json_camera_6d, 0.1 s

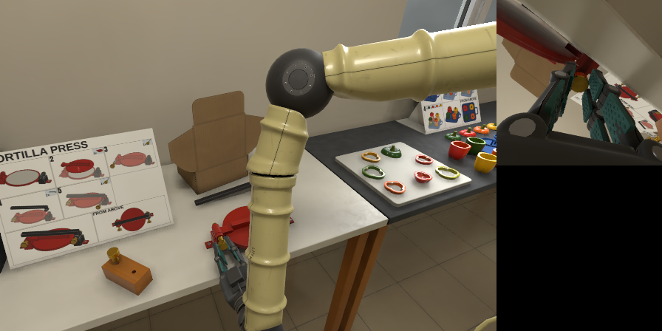R -60 220 738, -38 -49 78, -87 48 -12, 21. Base. Camera 621, 0 -85 -53
{"arm": {"position": [-0.060, 0.220, 0.738], "rotation": [0.321, 0.723, 0.611, -0.867, 0.485, -0.118], "gripper": 0.021}, "base": [0.000, 0.000, 0.000]}

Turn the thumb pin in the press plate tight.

{"arm": {"position": [-0.061, 0.220, 0.737], "rotation": [0.221, 0.773, 0.594, -0.897, 0.400, -0.186], "gripper": 0.036}, "base": [0.000, 0.000, 0.000]}
